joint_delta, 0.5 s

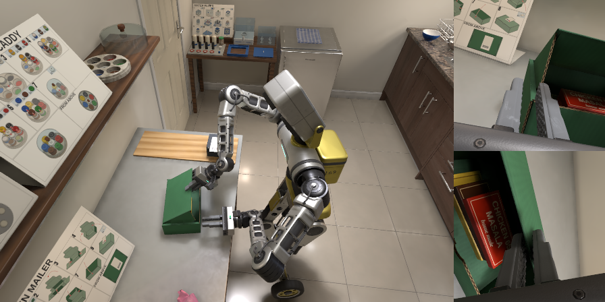R joints 120 0 -129 105 54 -58 34, 516 25 156, 77 6 -64, 64 -3 77, 10. L joints 70 46 -123 126 -40 -91 117, 454 163 105, 100 -4 -3, -4 -100 1, 16. Torso joints 440. Base. Camera 416 799 1156, -6 -70 -71, -100 9 0

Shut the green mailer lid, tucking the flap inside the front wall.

R456502498525447471539508 L519570489520479546515500 B500500500
